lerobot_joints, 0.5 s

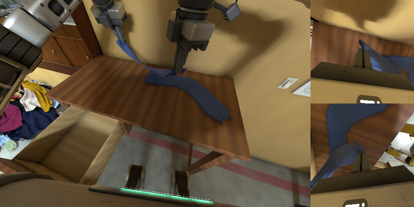R joints 108 21 -84 95 -70 97 -36, 402 -27 922, -2 7 -100, -92 -39 -1, 3. L joints 90 30 -59 66 70 -98 19, 612 218 923, 33 -8 -94, -20 -98 2, 3. Torso joints 228. Base. Camera 116 9 1095, 63 7 -77, 11 -99 0
{"right_j1.pos": 107.7, "right_j2.pos": 21.2, "right_j3.pos": -83.6, "right_j4.pos": 95.0, "right_j5.pos": -70.2, "right_j6.pos": 97.0, "right_j7.pos": -36.3, "right_grip.pos": 2, "left_j1.pos": 89.6, "left_j2.pos": 30.3, "left_j3.pos": -59.3, "left_j4.pos": 66.4, "left_j5.pos": 70.1, "left_j6.pos": -98.5, "left_j7.pos": 19.2, "left_grip.pos": 3, "t1.pos": 227.5, "forward.pos": 0.0, "left.pos": 0.0, "turn_left.pos": 0.0}

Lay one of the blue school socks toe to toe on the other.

{"right_j1.pos": 104.6, "right_j2.pos": 42.7, "right_j3.pos": -81.9, "right_j4.pos": 102.7, "right_j5.pos": -69.4, "right_j6.pos": 100.9, "right_j7.pos": -54.1, "right_grip.pos": 4, "left_j1.pos": 90.7, "left_j2.pos": 16.3, "left_j3.pos": -61.7, "left_j4.pos": 64.1, "left_j5.pos": 67.6, "left_j6.pos": -102.2, "left_j7.pos": 35.0, "left_grip.pos": 0, "t1.pos": 228.6, "forward.pos": -0.1, "left.pos": 0.0, "turn_left.pos": 0.0}
